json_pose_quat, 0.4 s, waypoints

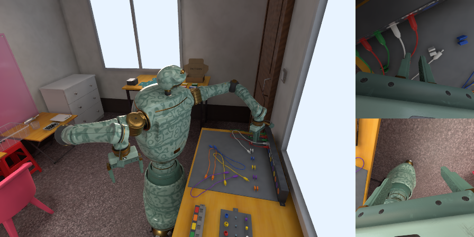R 298 -427 258, 0 1 -100, -36 -93 -1, 110. L 493 424 75, 4 3 -100, -10 -99 -3, 20. Base. Camera 903 -694 860, -63 61 -48, 71 70 -5
{"right": {"position": [0.298, -0.427, 0.258], "rotation": [0.003, -0.983, 0.182, 0.003], "gripper": 0.110}, "left": {"position": [0.493, 0.424, 0.075], "rotation": [0.015, -0.998, 0.052, -0.021], "gripper": 0.020}, "base": [0.000, 0.000, 0.000]}

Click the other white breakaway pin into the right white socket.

{"right": {"position": [0.298, -0.427, 0.259]}, "left": {"position": [0.452, 0.384, 0.057], "rotation": [-0.004, -0.966, 0.259, 0.004]}}
